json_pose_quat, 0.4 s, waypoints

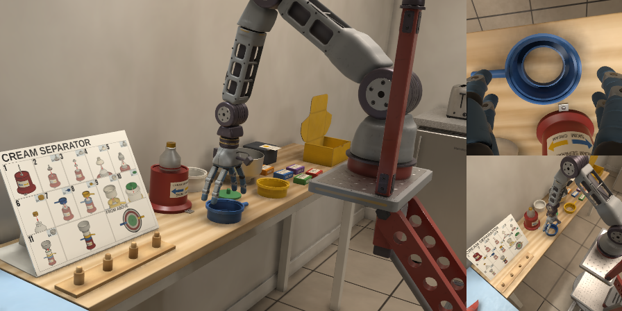R 631 -33 80, 1 0 -100, 10 100 0, 126, tips 18 -74 147, 18 74 146, -18 74 146, -18 -74 147. Base. Camera -212 1382 624, 49 -84 -25, -85 -52 8
{"arm": {"position": [0.631, -0.033, 0.080], "rotation": [0.003, 0.050, 0.999, 0.002], "gripper": 0.126, "thumb": [0.018, -0.074, 0.147], "index": [0.018, 0.074, 0.146], "middle": [-0.018, 0.074, 0.146], "ring": [-0.018, -0.074, 0.147]}, "base": [0.000, 0.000, 0.000]}

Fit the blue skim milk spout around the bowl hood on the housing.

{"arm": {"position": [0.626, -0.033, 0.073], "rotation": [0.003, 0.012, 1.000, 0.001], "ring": [-0.018, -0.074, 0.146]}}
